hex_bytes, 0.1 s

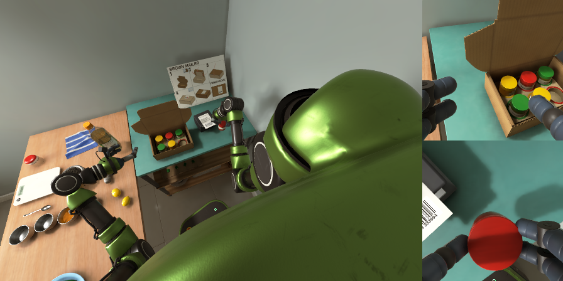R 69 725 544, 14 96 22, 98 -12 -14, 39, tips 0 -28 145, 12 29 146, -12 28 146. L -396 603 302, 4 50 86, 100 0 -4, 66, tips 0 42 145, 12 -41 146, -12 -41 146. Base. Camera 1654, 0 87 50, 100 0 0

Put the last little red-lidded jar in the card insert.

79870579B800800808CE880080080080080080080080080080080080080080080079B800800800800800800800800800800800800
